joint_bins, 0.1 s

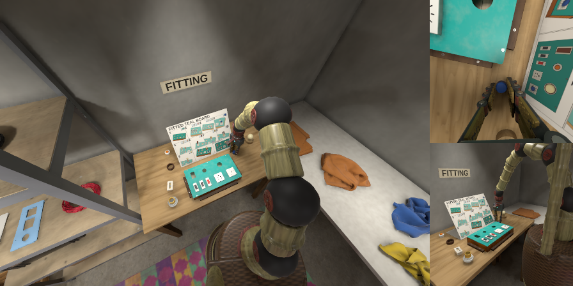R joints 0 26 38 82 0 34 55, 616 -4 25, 0 0 -100, 82 57 0, 26. Torso joints 264. Base. Camera 49 185 911, 59 -5 -80, -8 -100 0

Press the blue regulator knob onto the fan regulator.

128 128 128 128 128 128 128 30 128 128 128 128
